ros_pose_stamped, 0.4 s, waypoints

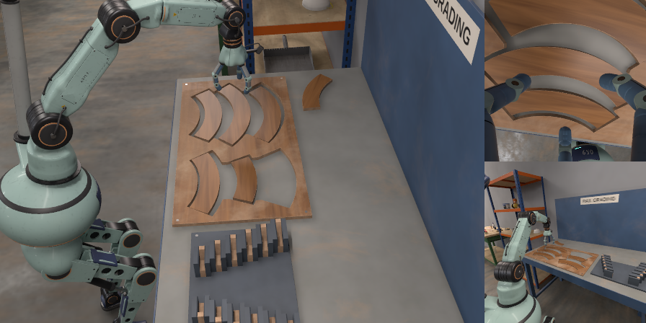R 569 2 124, -1 0 -100, -66 -75 0, 92, tips 0 -54 147, 47 27 147, -47 27 147. Base. Camera -32 -1454 1115, 29 70 -65, 90 -42 -5
pose: {position: {x: 0.5691, y: 0.0016, z: 0.1236}, orientation: {x: -0.936, y: 0.351, z: 0.005, w: 0.001}}
gripper: {position: 0.0916}
thumb: {thumb_x: 0.0000, thumb_y: -0.0540, thumb_z: 0.1469}
index: {index_x: 0.0466, index_y: 0.0267, index_z: 0.1468}
middle: {middle_x: -0.0466, middle_y: 0.0267, middle_z: 0.1468}
base: {forward: 0.0000, left: 0.0000, turn_left: 0.000}

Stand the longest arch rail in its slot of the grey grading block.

pose: {position: {x: 0.5811, y: -0.0070, z: 0.1131}, orientation: {x: -0.894, y: 0.448, z: -0.004, w: 0.002}}
gripper: {position: 0.0917}
thumb: {thumb_x: 0.0000, thumb_y: -0.0538, thumb_z: 0.1469}
index: {index_x: 0.0472, index_y: 0.0268, index_z: 0.1472}
middle: {middle_x: -0.0471, middle_y: 0.0268, middle_z: 0.1472}
